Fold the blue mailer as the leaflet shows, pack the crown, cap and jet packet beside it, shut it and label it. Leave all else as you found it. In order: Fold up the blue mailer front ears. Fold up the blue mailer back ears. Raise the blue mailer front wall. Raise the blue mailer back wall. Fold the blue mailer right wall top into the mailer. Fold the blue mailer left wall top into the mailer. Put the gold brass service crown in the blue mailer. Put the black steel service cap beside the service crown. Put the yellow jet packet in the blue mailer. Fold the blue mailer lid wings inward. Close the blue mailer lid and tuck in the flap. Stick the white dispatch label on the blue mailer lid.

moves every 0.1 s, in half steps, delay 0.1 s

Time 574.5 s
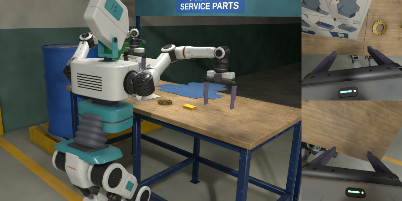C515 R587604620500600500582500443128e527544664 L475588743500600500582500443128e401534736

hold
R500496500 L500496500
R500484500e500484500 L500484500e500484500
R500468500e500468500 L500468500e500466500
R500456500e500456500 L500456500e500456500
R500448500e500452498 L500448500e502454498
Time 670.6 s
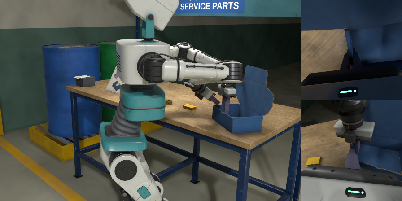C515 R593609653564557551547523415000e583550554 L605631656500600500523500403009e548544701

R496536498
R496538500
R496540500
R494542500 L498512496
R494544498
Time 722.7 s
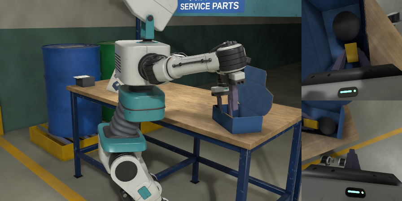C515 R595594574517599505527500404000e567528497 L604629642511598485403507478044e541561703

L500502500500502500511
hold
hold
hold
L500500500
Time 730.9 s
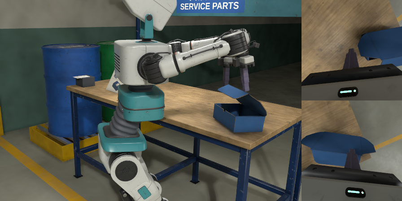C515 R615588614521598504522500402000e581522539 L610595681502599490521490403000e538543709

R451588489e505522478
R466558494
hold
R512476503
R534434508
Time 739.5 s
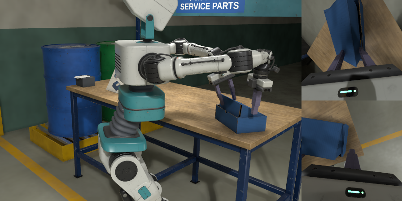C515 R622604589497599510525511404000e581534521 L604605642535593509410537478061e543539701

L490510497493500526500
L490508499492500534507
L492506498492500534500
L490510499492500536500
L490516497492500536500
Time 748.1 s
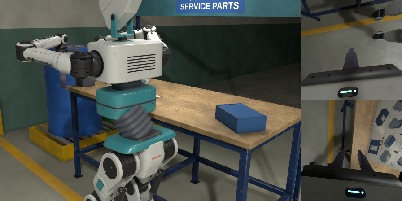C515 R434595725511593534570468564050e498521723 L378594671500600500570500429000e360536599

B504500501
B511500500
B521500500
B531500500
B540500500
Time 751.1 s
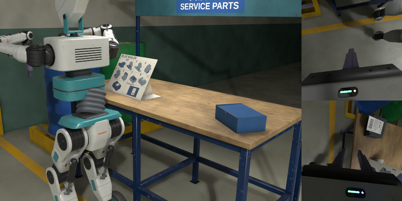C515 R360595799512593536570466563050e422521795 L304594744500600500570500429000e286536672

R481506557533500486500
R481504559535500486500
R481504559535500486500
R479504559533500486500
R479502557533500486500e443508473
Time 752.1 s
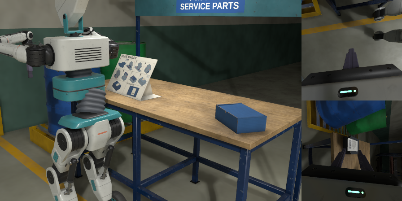C515 R349597829532550581554421528050e394529784 L304594744500600500570500429000e286536672

hold
R500500500500500500500
hold
hold
R504518508505500486496
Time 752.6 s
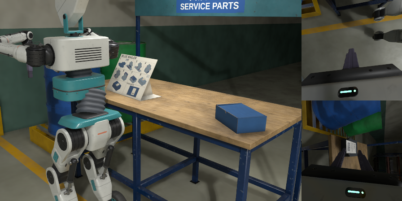C515 R349597829531548582554420527050e394529784 L304594744500600500570500429000e286536672

R507534518511498473492
R505542522512496467500
R507538524512496467488
R507536522514496467500
R507536522512496469483e479570481 Le500502500
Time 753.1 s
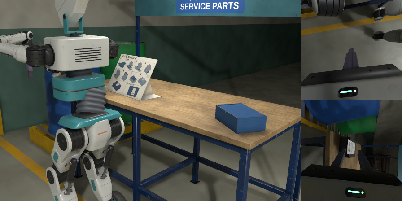C515 R351606835540531586531407519050e384543778 L304594744500600500570500429000e286536672

R509530526509498478500e496564494
R514520533505498486478e508544506
R516512535e519530517
R514508531e521520519
R509504520e515508513
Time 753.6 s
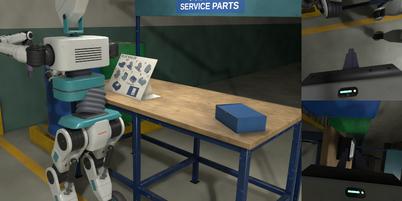C515 R354612842543519588516402514028e387555779 L304594744500600500570500429000e286536672

hold
R500500500
R500498500500500500491
hold
R500500500
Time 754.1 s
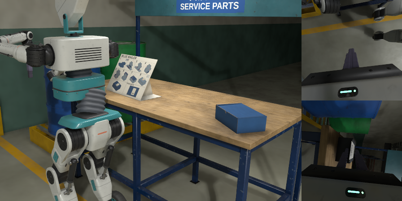C515 R355612844542519589516402514028e387555780 L304594744500600500570500429000e286536672

hold
hold
hold
R500500500500500500491
hold
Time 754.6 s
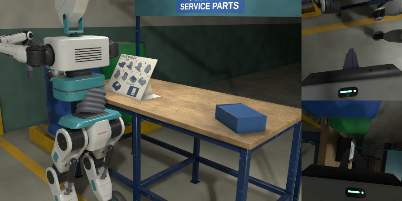C515 R355612844542519589516402514009e387555780 L304594744500600500570500429000e286536672

R500500500500500500491
hold
R500504500500500500500
hold
hold
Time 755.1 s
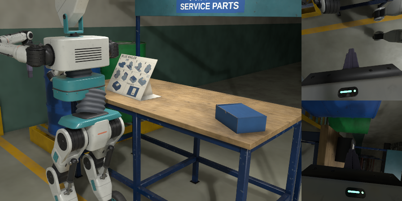C515 R355612844542518589515402513000e387555780 L304594744500600500570500429000e286536672

hold
R495498490
R491490482 L496500502
R484476469 L483500511502504502500
R482462465 L467500520504510504500
R480450459 L450500533506514504500
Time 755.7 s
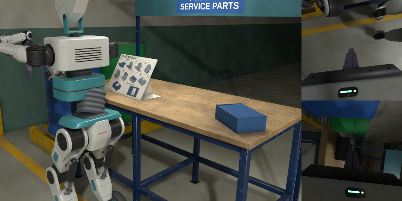C515 R352607838542519589516402514000e386552779 L300594746499600501568502427000e286536673

R478440453500498500500 L436500541508518506500
R469438444500492500500 L428498546510520507500
R461444436500486500500e487452487 L430498546510520507500e509498512
R455464436500476500500e487460485 L448500535508516506500e507496512
R453484440502468500500 L465500522506510504500
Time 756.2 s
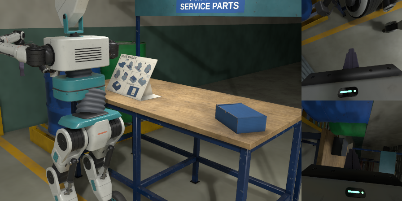C515 R343593823531519593515402516000e383540777 L283594757495599509554510417000e288537677

R453494440500466500500 L477498515504506504500
R453496440500466498500 L481498513504504504500
R453498440500466500500 L483498513504504502500
R453498440500466500500e491482486 L483500513502504502500
R453496440500464500500e489478483 L483500513502506502500
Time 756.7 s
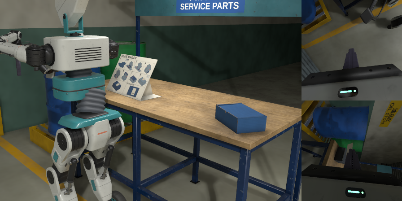C515 R330591807500519598509402519000e382536774 L278594761494599512550514414000e289537679

R453496440500464500500 L481500511504506502500
R453496438500466500500 L481500511504504502500
R453498436500466500500 L481500513502504502500
R453498438500464500500 L483500513502506502500
R453498436500464500500e491482482 L483500511502506504500
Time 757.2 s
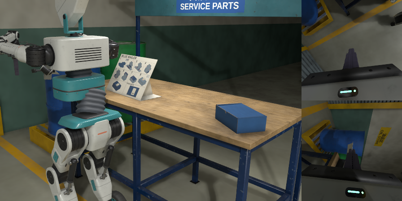C515 R317591790467519592502402521000e380532771 L273594764493599515545516412000e291538681

R455496434500466500500 L483500511502504504500
R455496434500466500500 L481500513504504502500
R455498434500464500500 L481500513504506502500
R455498434500464500500e495484486 L481500511502506502500
R455496434500464500500e495482484 L483500513502504502500
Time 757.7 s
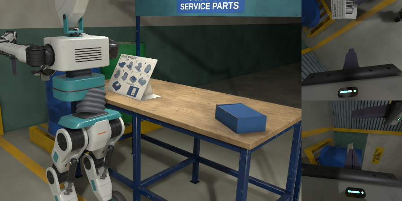C515 R304590772439519577495402520000e378528766 L268594767492598518540519411000e293538684

R457496438500466500500 L485498513502504502500
R474498461500480500500 L488500507
hold
R500500498500498500500
hold
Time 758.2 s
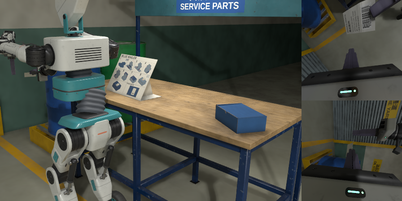C515 R298589763427519566492402519000e377526765 L265594769492598519539521410000e294538686

hold
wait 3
L502498500
hold
hold
hold
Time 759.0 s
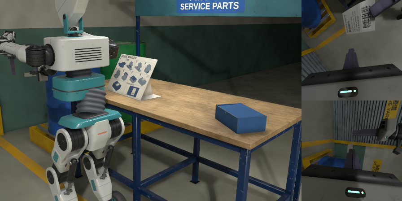C515 R299589763427519566492402519000e377526765 L266594769492598519539521410000e294538685

B498500500
B493500500
B485500500
B477500500
B469500500
B463500500
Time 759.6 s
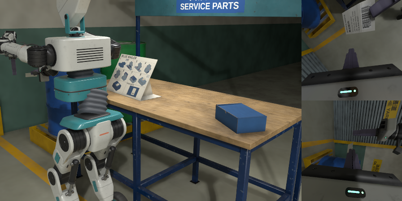C515 R304589758427519566492402519000e384526758 L271594764492598519539520410000e301538679

B456500499
B450500499
B445500500
B441500500
B437500500
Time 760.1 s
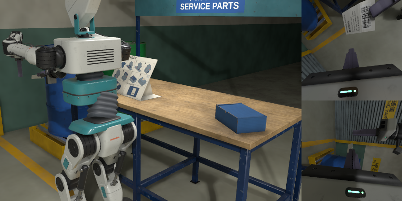C515 R323589739427519566492402519000e404526739 L290594745492598519539520410000e321538659

B433500499
B431500499
B430500500
B429500500
B429500499
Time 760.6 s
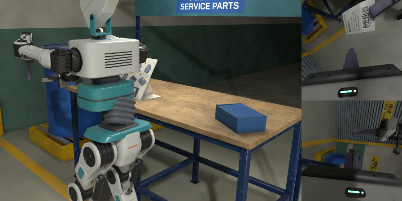C515 R349589713428519566492402519000e431526712 L316594719492598519538521410000e347538633

B430500499
B432500500
B435500500
B439500500
B443500499
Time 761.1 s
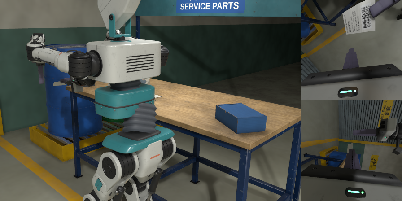C515 R376589687428519566492402519000e457526687 L343594693492598519538521410000e373538607

B448500499
B454500500
B460500500
B467500500
B474500500
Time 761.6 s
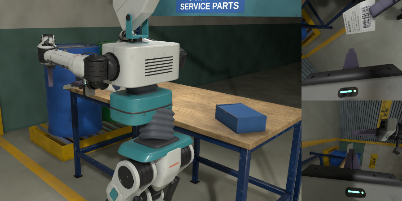C515 R394589669428519567492402519000e474526670 L361594675492598519538521410000e390538590

B481500500
B489500500
B496500499
R498502502 B499500496
B499500490
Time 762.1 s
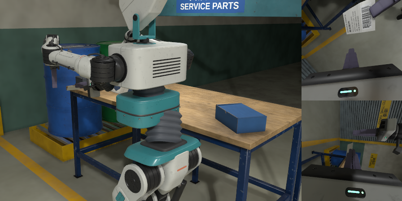C515 R399589664428519567492402519000e478526666 L366594671492598519538521410000e394538587

B497500484
B495500477
L502500502 B494500471
R502500502 B494500465
L500500502500502500500 B493501459
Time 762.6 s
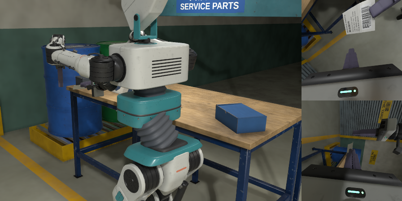C515 R408589671434519572493402519000e489526666 L376594680493598519530521407000e398538596

B491501454
B490500449
B490500444
L502500502 B489501439
B488501435
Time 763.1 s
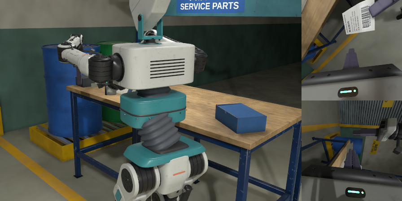C515 R432589685449519584497402520000e511526664 L402594700497598520511520403000e408538613

R502498500500502500500 B488501431
B487501428
B486501425
B486501422
L502498500502500500500 B486501419
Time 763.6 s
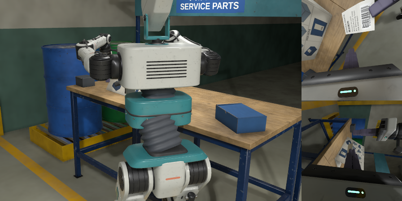C515 R470589695474519595503402520000e540526653 L445594717503598520485520403000e428538633

B485501417
B485501416
B485501416
B485501415
B484501415
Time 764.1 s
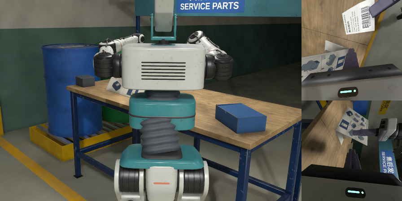C515 R514589694504519598509402519000e569526632 L498594723509598519455521413000e455538648

L500500500 B484501416
B485501417
B486501419
B486501420
B486501423
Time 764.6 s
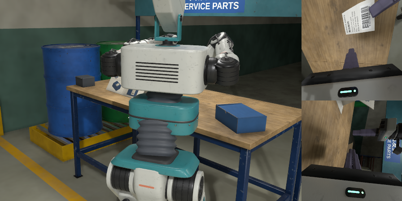C515 R557589678535519592515402515000e589526603 L550594711515598515430521431000e486538654

B486501426
B487501429
B488501432
B489501437
L498500500 B489501441
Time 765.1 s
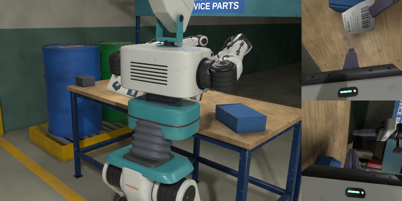C515 R587589655558519579518402510000e598526575 L590594688518598510414521453000e512538651

B490500446
R498500500 B491500451
L500500502 B492500456
B493501462
R498500502 B494501468
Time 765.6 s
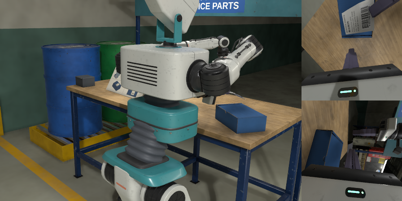C515 R604589634572519566520402507000e600526555 L613594667520598507407521470000e528538645

B495500474
B497500480
L500500500 B498500486
R500500502 L498500502 B499500492
hold
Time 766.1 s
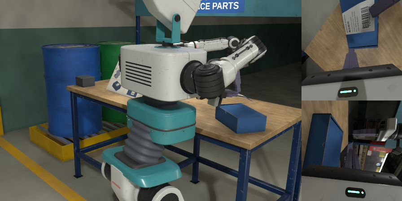C515 R610589625577519560520402505000e599526547 L622594657520598505405521477000e534538643

hold
hold
R500500500500498500500
hold
R500500500
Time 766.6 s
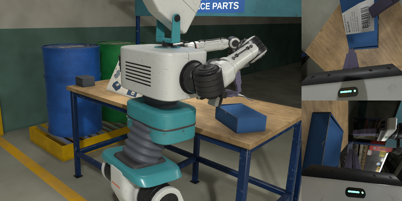C515 R610589625577519561520402505000e600526547 L622594657520598505405521477000e534538643

hold
hold
hold
R498528494 L509512478
R495556490e512556505 L516526455498498502500
R493564488e516568503 L519532443498498506500
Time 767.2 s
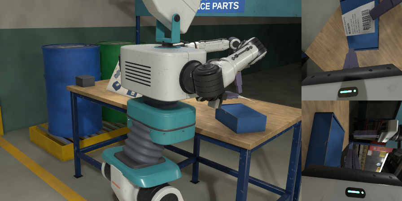C515 R610595624577519561520402505000e601531548 L623596652520598505405520477000e536539641

R495556490e514564499 L519528443498498506500
R492544492e508556500 L517526441498500506500
R492536494e504542500 L515526439
R492526498e500532502 L515524439500500502500
R492518500e504524500 L515528441
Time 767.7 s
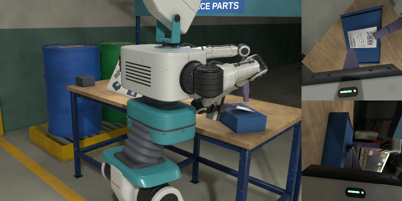C515 R608607622577519561520402505000e602545548 L628604636515599504404516476000e543542633

R496512500e506520494 L511534451500500502500
R500508500e506518494 L506540468498500504500
R500502500e506512494 L503532484
R498500500500498500510e502502498 L502524494
R498500500500498500507 L500514500
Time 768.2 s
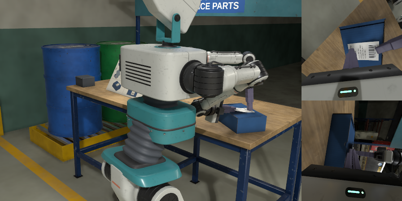C515 R607608622577519561520402505000e603549547 L630612628514599503404514476000e546546628

R500498500500500500510 L500510502
R498498500
R496496500500500500511
R482498495500504500500
R468496492498508500503
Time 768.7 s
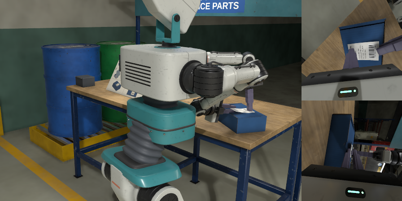C515 R606608622578519560520402505011e603549548 L630612628514599503404514476000e545546628

R459488490498512500500
R461480490496516500500
R476486495498512500500
R492496498
R502500500
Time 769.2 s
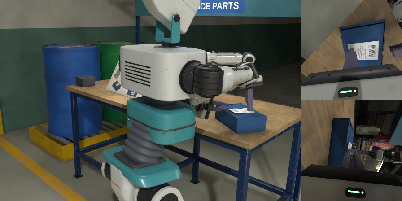C515 R598604620583520552520402505014e597551553 L630612628514599503404514476000e546546628

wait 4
R502502502
hold
hold
hold
R508496470497510510508 L490490501500500504500
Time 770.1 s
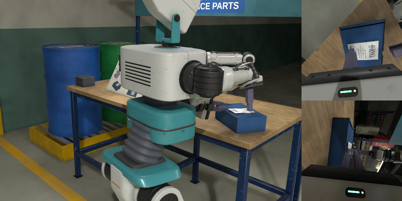C515 R598605620583520552520402505014e597551552 L630612628514599503404514476000e545546628

R517492437495518522517e533490472 L478474497498500508500
R520488423495522526500e538482466 L457478490497500514500
R516488427495522526521e531466472 L441496483495500520500
R513492441497518520500e519460481 L455512488495500516500e494502508
R510494455497514516511e511466485 L478518497496500508500e500508506
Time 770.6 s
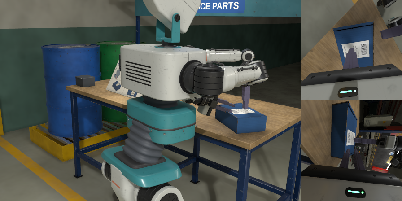C515 R602602604584538538540408504035e605545545 L620609625502600501403502476000e544544631

R508496464497514512500e506466492 L492520498
R508496466499512512505e505464490 L498520498
R508494462499512514500e509462484 L502510500
R510494455497514516506e513462477 L496504500
R510494453497514516500e511460475 L474490493
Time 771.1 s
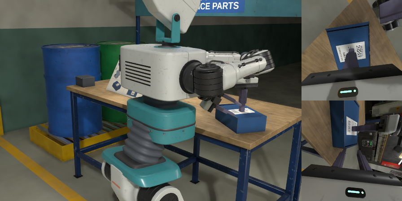C515 R604601593582550527552414500051e608535540 L618612625500600500403500476000e543546632

R508494458497514514500e511462475 L449478489
R503494474497508510500e507476482 L453484490
R501498490498504504500 L472506491
L490520495
L498522500
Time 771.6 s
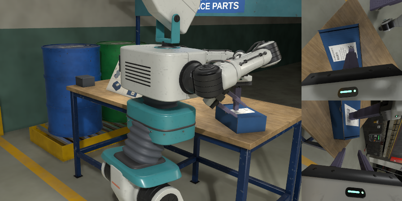C515 R605600586579558520559419497050e610529537 L609611623500600500403500476000e536546641

hold
L500506500
hold
hold
L502470502500500502510
L506436506500500500540
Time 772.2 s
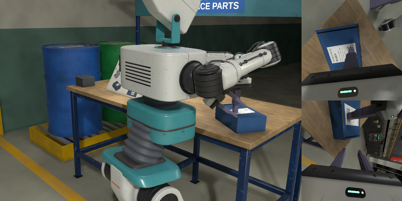C515 R605600586579557520559419497050e610530537 L609612623500600500403500476000e537546641

L519418515500500498540
L527422525500500498540
L534426530502500498540
L534434528502500498540
L521460517500500500540
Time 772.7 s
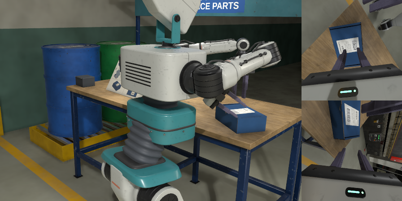C515 R605600586579557520559419497050e610530537 L616592629501600500403501476060e542535633

L508486506
hold
L500500502502500498500
hold
L500502500
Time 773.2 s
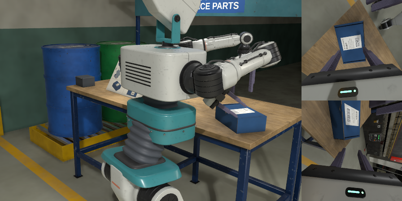C515 R605600586579557520559419497050e610530537 L617588630502600500403502476090e542534632

R500496496500500500520
R499474478e499460486
R498448458500500500540e493420472
R497438446e486402461
R497442448e482410459
